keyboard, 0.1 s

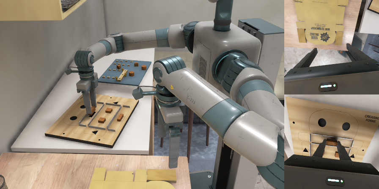R -265 707 1104, 0 100 0, 28 0 96, 47. L 63 554 632, 0 100 0, -16 0 99, 128. Base. Camera 761, -1 50 87, 100 3 0

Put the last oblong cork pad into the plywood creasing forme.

R> f1 x10
